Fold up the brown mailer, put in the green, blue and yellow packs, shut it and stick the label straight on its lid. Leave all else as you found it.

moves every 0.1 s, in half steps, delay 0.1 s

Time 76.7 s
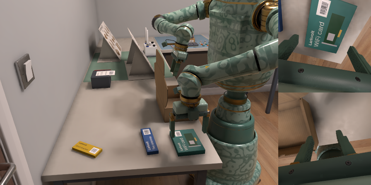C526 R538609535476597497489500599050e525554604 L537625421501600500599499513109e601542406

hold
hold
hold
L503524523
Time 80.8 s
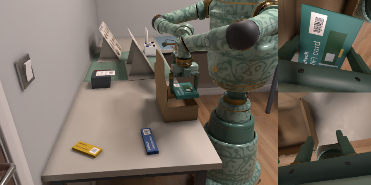C526 R538609535476597497489500599050e525554604 L542613488501600499600499510098e571537425

Le486496520
hold
hold
L500500500
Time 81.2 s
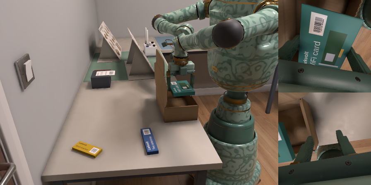C526 R538609535476597497489500599050e526554604 L541614496500600500600500510098e565537432

hold
L490514499
L470542496
L465564496500498500500
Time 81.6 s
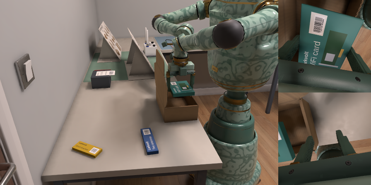C526 R538609536476597497489500599050e526554604 L540616496500600500600500510098e565538432

L479572498
L494570500
L503564500
L503552500
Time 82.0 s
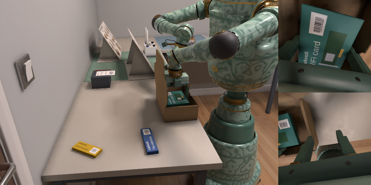C526 R538609536476597497489500599050e526554604 L535630495501600500599499511098e565548435

L503538500
L500522500
hold
hold
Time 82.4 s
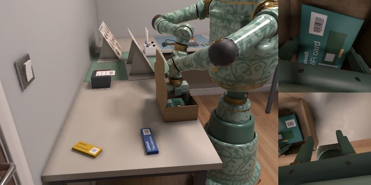C526 R538609535476597497489500599050e526554604 L535639495501600500599499511098e565554437

L501498501
hold
L503500500500500500507
hold
L500498500
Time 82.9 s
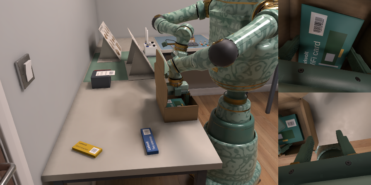C526 R538609535476597497489500599050e526554604 L536639495501600500599499511105e565554437

hold
hold
hold
L503474500
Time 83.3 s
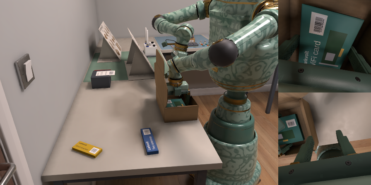C526 R538609536476597497489500599050e526554604 L535639495501600500599499511105e565554437

L503430500
L508398500
L520390500
L534408483
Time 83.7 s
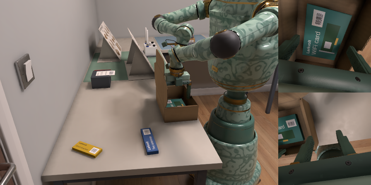C526 R538609536476597497489500599050e526554604 L537621495500600500599500510105e565542433

L541440451
L543472418
L537496398
L533510391499498499500
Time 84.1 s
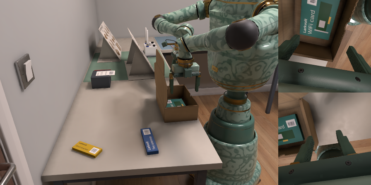C526 R538609536476597497489500599050e526554605 L545613483500600500599500510105e573537423

L530514391
L526514390500498500500
L518514390
L501516390500498500500
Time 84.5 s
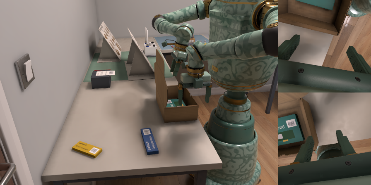C526 R538609536476597497489500599050e526554605 L550616460500600500599500512105e592538409

L477518397499498499500
L447518412
L418516432
L401514448499498501500
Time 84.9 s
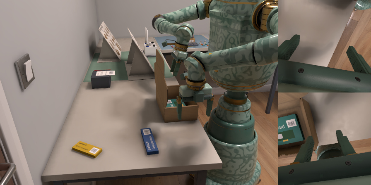C526 R538609535476597497489500599050e526554605 L543620440501600500599499513105e602539405

L393512462e425508535
L390512471
L388510475499498501500
L390512474
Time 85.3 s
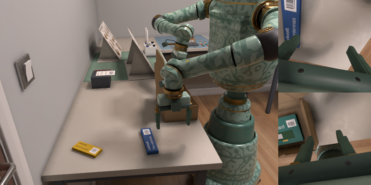C526 R538609535476597497489500599050e525554604 L521623431501600501599499514105e588541412

L388512475
L411510481
L453504495
L487498501
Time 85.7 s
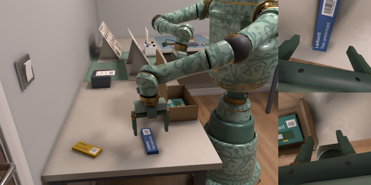C526 R538609536476597497489500599050e525554604 L501625426502600501599498514105e570548428

hold
hold
hold
hold
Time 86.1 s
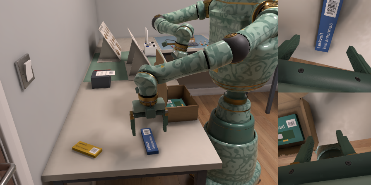C526 R538609535476597497489500599050e525554604 L501625426501600500599499514105e570548428

L499498501
hold
hold
hold
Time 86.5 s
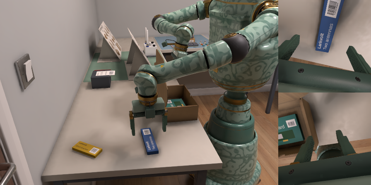C526 R538609536476597497489500599050e525554604 L501625426501600500599499514105e570548428

L501526521499498501460
L500552537499498501460
L501560533500498500465
L500550514
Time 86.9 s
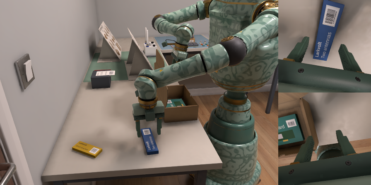C526 R538609536476597497489500599050e525554604 L501632431500600500599500515062e569551430

L501540504
L501530501
L501514501
hold
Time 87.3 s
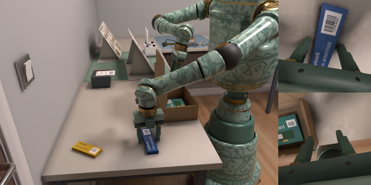C526 R538609535476597497489500599050e525554604 L501640432501600500599499516062e567557435

hold
L500500500
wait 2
L500498500500500500497
hold
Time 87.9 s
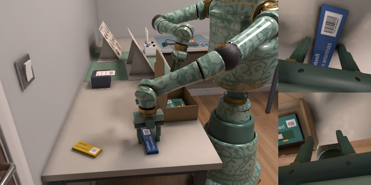C526 R538609535476597497489500599050e525554604 L501640432500600500599500516062e567557435

L500498500500500500497
hold
L503500500500500500497
hold
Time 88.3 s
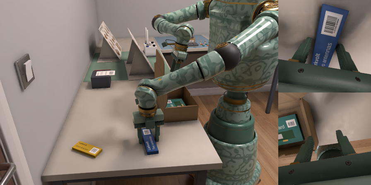C526 R538609535476597497489500599050e525554604 L501640432500600500599500516053e567557435

L500500500500500500497
L500498500e497494503
L501498501500500500497e497492500
hold
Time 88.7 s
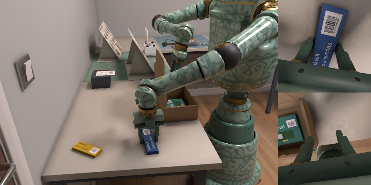C526 R538609535476597497489500599050e525554604 L501640432500600500599500516047e567557435

L500500500500500500497
hold
L503500500500500500497
hold
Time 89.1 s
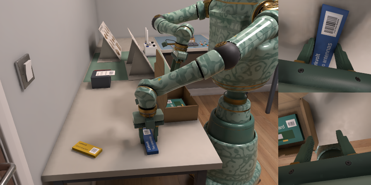C526 R538609535476597497489500599050e525554604 L501640432500600500599500516042e567556435

L501498499500500500497
hold
hold
hold
hold
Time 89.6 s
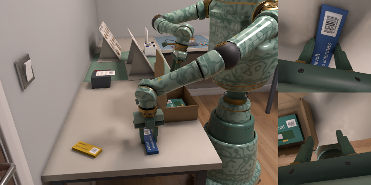C526 R538609535476597497489500599050e525554604 L501640432500600500599500516041e567556435

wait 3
L509454494
L520412489
L548408472
L577436458
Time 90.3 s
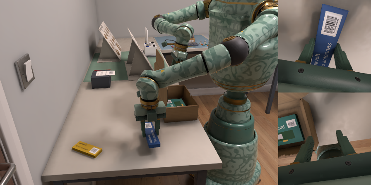C526 R538609535476597497489500599050e525554604 L503629430500600500599500516041e570550429

L594452447501502499500
L597458444e591462430
L598460448
L599460453
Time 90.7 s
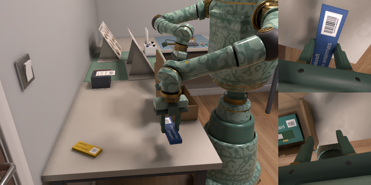C526 R538609535476597497489500599050e525554604 L525618418500600500599500515041e593540409

L604458463501502499500
L601460479
L578470527
L549482578500502497500
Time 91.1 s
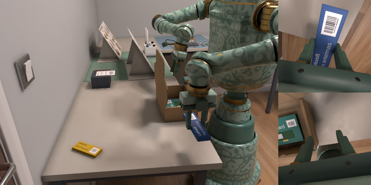C526 R538609535476597497489500599050e525554604 L543611414499600500599501514041e609537403

L520492606
L502500613
L494504616e438496517
L488506616501502499500e425492524
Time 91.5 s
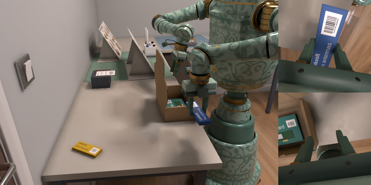C526 R538609536476597497489500599050e525554604 L546610435500600499599500513041e609536403

L485506616e422500529
L485508616500502500500e418504536
L485508616
L485506613
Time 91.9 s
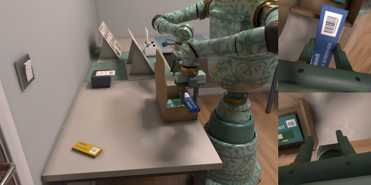C526 R538609535476597497489500599050e525554604 L543612460501600499599499512041e592536409

L485506613501502501500
L485506613
L485506613
L485506605
